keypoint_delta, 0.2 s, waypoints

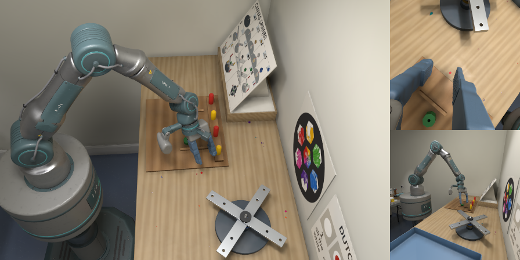R 22 1155 722, 23 91 -34, -86 3 -51, 47. Base. Camera 1260, 0 80 60, 100 0 0

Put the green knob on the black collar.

R486505538478515531471516544 B500500500
